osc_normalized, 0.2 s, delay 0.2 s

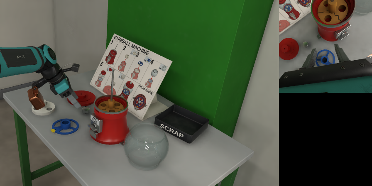R 457 298 141, 53 -10 -84, -19 -98 0, 56. Camera 101 -700 776, 48 73 -48, 86 -50 9

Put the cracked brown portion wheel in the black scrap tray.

[0.181, -0.138, 0.143, 0.000, 0.000, 0.000, 0.09]
